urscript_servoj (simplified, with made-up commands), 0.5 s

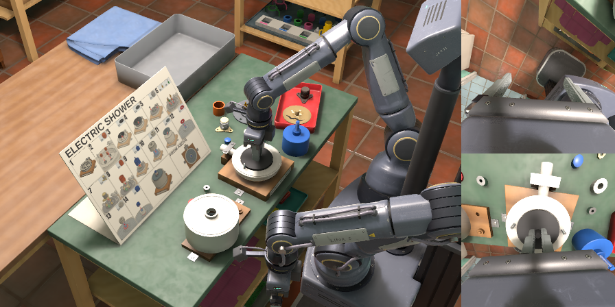R joints -20 36 17 99 -30 63 41, 413 -11 80, 0 0 -100, 21 -98 0, 12. L joints 17 -37 -20 135 -30 70 -2, 129 370 113, 0 0 -100, 42 -91 0, 110. Torso joints 415. Base. Camera -177 1031 1277, 39 -59 -71, -84 -55 0
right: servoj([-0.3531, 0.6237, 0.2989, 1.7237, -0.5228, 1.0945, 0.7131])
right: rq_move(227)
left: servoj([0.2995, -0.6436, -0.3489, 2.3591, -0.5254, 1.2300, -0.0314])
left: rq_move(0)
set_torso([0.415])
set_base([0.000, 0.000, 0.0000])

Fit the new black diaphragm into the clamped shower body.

right: servoj([-0.3523, 0.6376, 0.2919, 1.7332, -0.5316, 1.0714, 0.7192])
right: rq_move(254)
set_base([0.000, 0.000, 0.0005])
